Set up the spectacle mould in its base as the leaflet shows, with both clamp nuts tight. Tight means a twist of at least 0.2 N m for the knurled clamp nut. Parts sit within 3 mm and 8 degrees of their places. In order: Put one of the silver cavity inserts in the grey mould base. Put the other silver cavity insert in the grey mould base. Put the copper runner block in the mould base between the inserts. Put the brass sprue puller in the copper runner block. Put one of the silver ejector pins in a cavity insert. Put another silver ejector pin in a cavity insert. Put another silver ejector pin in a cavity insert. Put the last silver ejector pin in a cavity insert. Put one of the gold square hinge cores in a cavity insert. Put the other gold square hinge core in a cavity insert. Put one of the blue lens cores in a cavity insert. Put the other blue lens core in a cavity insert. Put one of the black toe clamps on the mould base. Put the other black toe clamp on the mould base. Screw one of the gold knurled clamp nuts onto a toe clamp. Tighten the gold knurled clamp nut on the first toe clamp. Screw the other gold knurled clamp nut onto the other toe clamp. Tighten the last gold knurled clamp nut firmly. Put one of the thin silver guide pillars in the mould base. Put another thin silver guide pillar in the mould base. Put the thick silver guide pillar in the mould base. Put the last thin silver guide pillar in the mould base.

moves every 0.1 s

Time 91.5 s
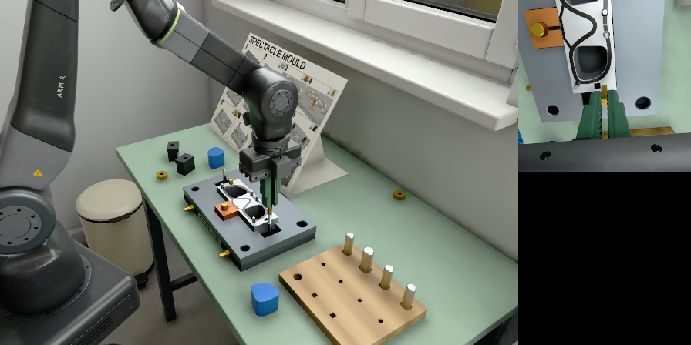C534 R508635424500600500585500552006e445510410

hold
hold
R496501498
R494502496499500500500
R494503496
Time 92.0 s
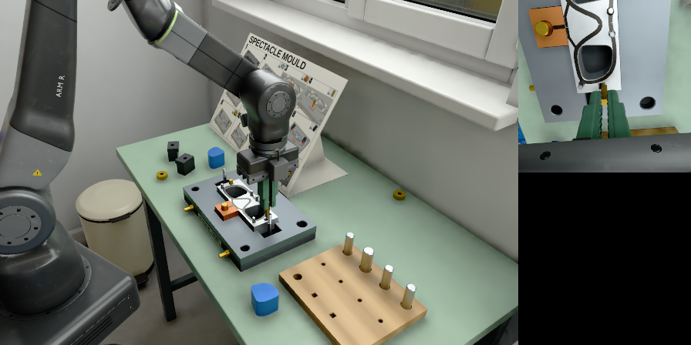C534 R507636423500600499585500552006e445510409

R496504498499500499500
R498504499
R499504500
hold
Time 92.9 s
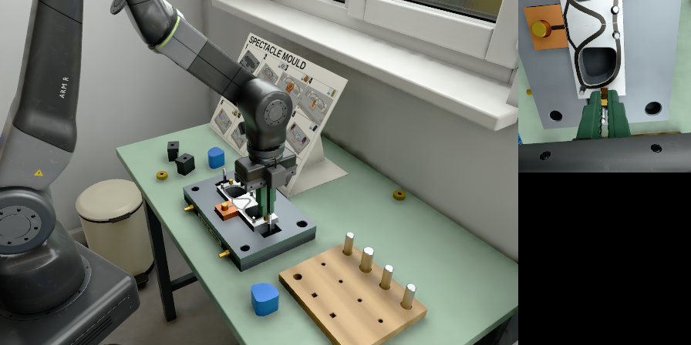C534 R506640423501600499585500552006e447511411

R499512500
R499507500
hold
hold
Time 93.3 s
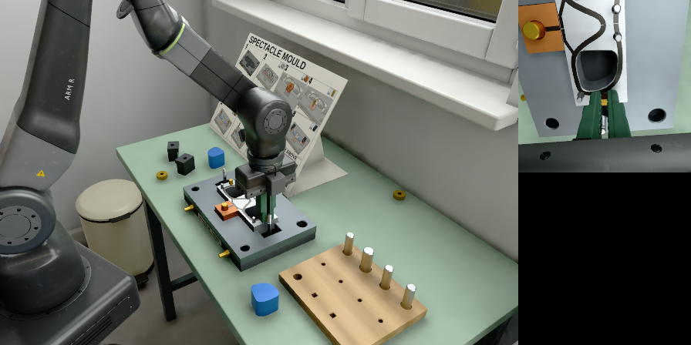C534 R506644423501600499585500552006e450512412

R499500500500500500514
R499500500500500500508
hold
hold
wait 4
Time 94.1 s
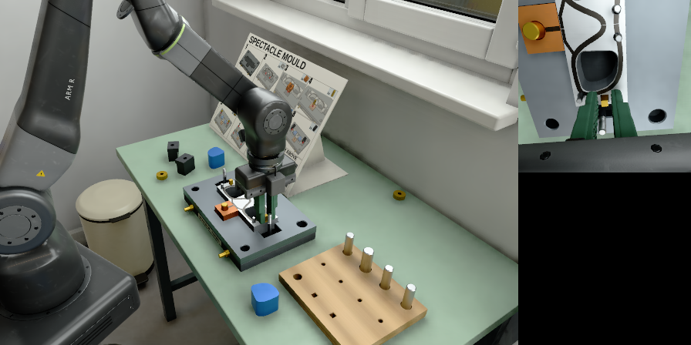C534 R506644423501600499585500552014e450512412

R499493499
R499484499
R499471499500501500500
R499463497500504500540
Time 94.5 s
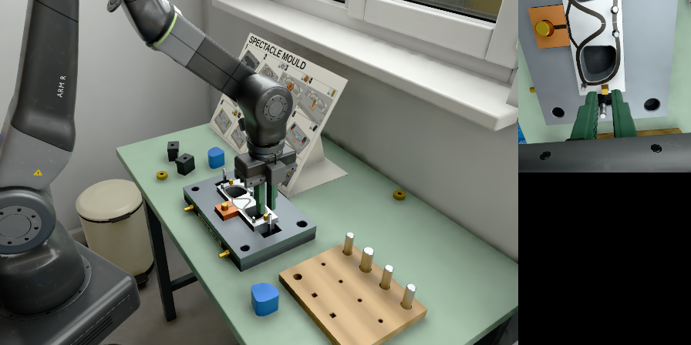C534 R506636422501600499586500551014e445510410

R499470485501516500540
R498482472501530500540
R498493464500538500537
R498500462500540500500
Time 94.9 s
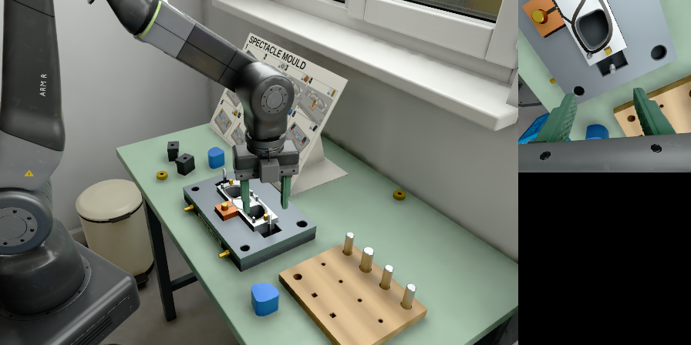C534 R506629410501600499600499509061e439506403

R498503462500541500500
R498503462500541500500
R497502461500541500500
R497502461500541500500
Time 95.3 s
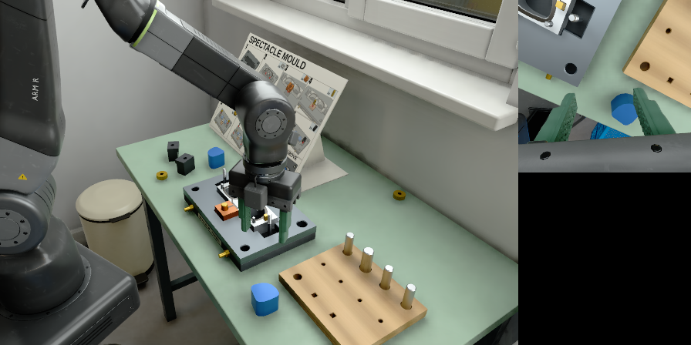C534 R505630396500600500590500457061e440506397

R498502462500541500500
R498504463500540500500
R498512469500534500500
R498519477500525500500
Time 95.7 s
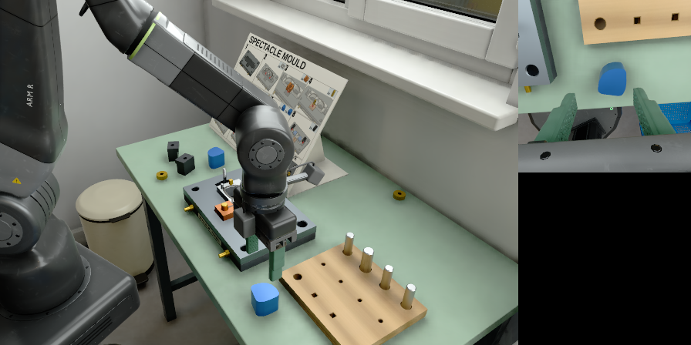C534 R504634379500600501549500413061e443506391

R498520487499514500500
R499517495
R499510500
hold
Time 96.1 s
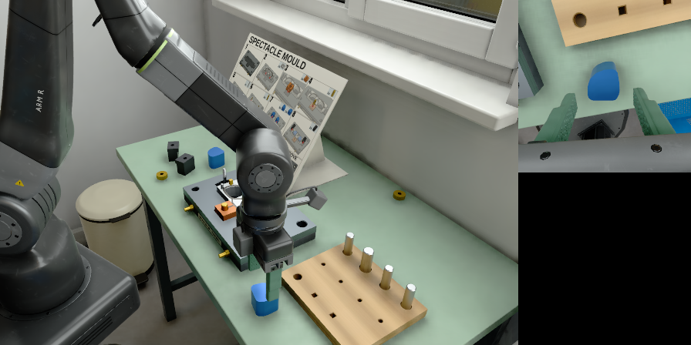C534 R504640377500600500542500409061e449509391

R499499501
hold
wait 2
R499505501500501500500
R499510501501502500500
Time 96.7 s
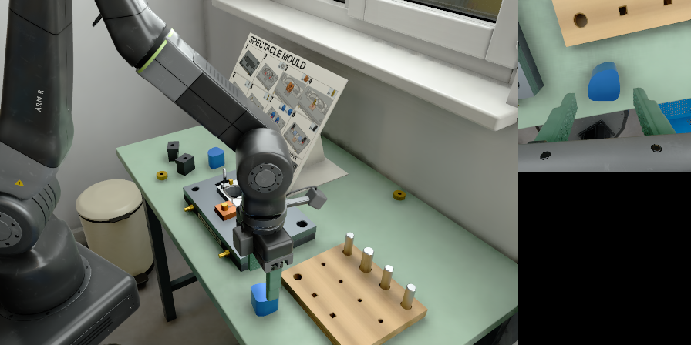C534 R504641377500600500541500409061e449509391

R499516501
R499519501500501500500
R499515501
R499508500
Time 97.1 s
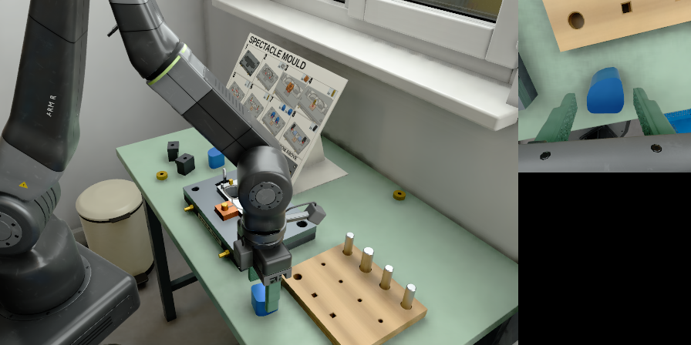C534 R504648378500600500540500408061e455512391

R500503500
hold
hold
R499499500500500500460
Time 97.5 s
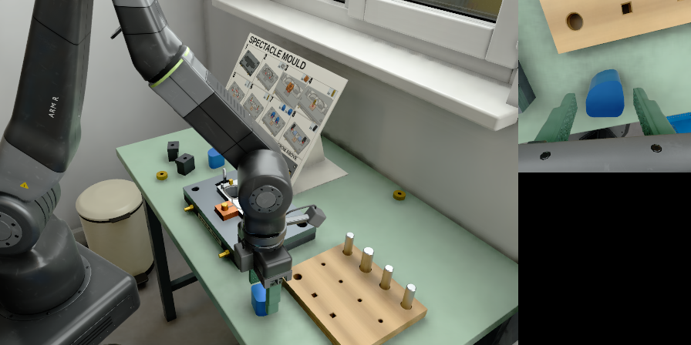C534 R504649378500600500540500408061e456513391

R499499500500500500460
R499499500500500500460
R499500500500500500460
R499500500500500499490
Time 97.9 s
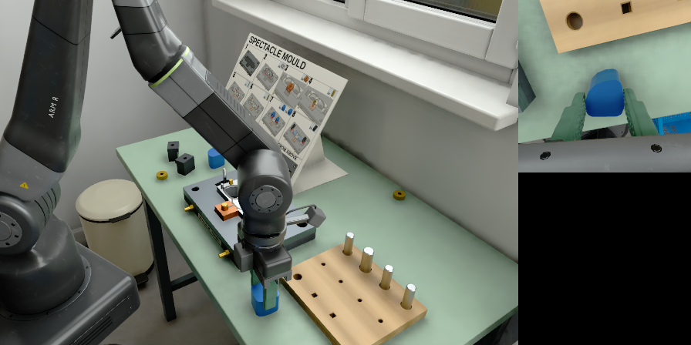C534 R504649377500600500540500408040e456512391

R499500500500500499490
R499500501500500500490
hold
hold
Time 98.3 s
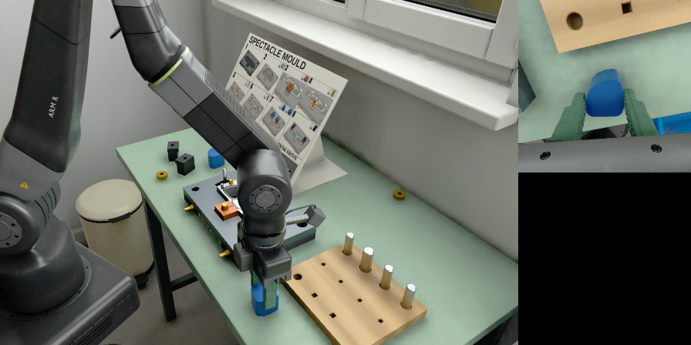C534 R504649378500600500540500408040e456512391

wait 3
R499492500
R499483502500502500500
R499473510500508500500
R498468521500516500500
